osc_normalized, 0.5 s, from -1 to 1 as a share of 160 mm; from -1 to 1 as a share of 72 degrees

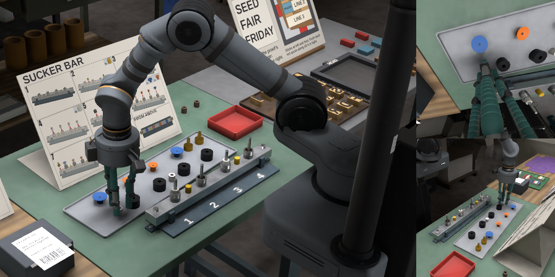R 531 206 32, 0 0 -100, 54 -84 0, 30. Camera -469 1065 1046, 55 -64 -53, -74 -67 5

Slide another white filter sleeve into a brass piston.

[-0.002, -0.001, -0.031, 0.000, 0.000, 0.000, 0.85]
